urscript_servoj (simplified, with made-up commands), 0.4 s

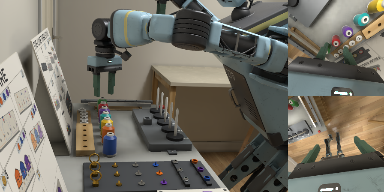R joints 160 35 -90 100 -52 105 -109, 406 -148 336, 0 0 -100, 0 -100 0, 110. L joints 134 23 -107 71 -73 84 -3, 613 156 96, 0 0 -100, 75 66 0, 48. Torso joints 383. Base. Camera 573 1288 383, -8 -96 -25, -100 7 7
right: servoj([2.7867, 0.6027, -1.5776, 1.7488, -0.9035, 1.8378, -1.9027])
right: rq_move(0)
left: servoj([2.3328, 0.3953, -1.8734, 1.2391, -1.2735, 1.4680, -0.0610])
left: rq_move(143)
set_torso([0.383])
set_base([0.000, 0.000, 0.0000])

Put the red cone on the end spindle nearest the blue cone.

left: servoj([2.2773, 0.3992, -1.8889, 1.2510, -1.3103, 1.4123, -0.0517])
